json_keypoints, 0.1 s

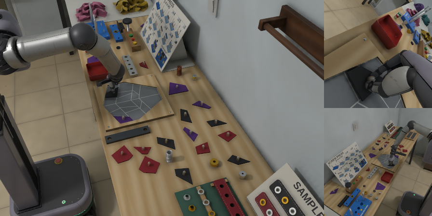R 438 -12 24, -1 -1 -100, -4 100 -1, 3, tips 13 27 105, 13 48 105, 6 37 58, -9 35 51. Base. Camera 293 -1204 1002, 23 69 -68, 95 -32 -1
{"arm": {"points": [439.9, -10.8, 144.5, 438.7, -23.8, 24.6, 437.9, -0.7, 24.3], "thumb": [12.9, 27.0, 104.7], "index": [13.4, 48.3, 105.5], "middle": [5.5, 37.0, 58.4], "ring": [-8.5, 34.8, 51.2]}, "base": [0.0, 0.0, 0.000]}

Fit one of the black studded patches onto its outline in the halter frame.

{"arm": {"points": [437.9, -8.7, 139.8, 437.0, -21.1, 20.0, 436.2, -1.1, 19.6], "thumb": [13.4, 30.2, 104.0], "index": [14.2, 44.7, 104.4], "middle": [5.5, 37.0, 57.6], "ring": [-8.5, 34.8, 50.7]}}
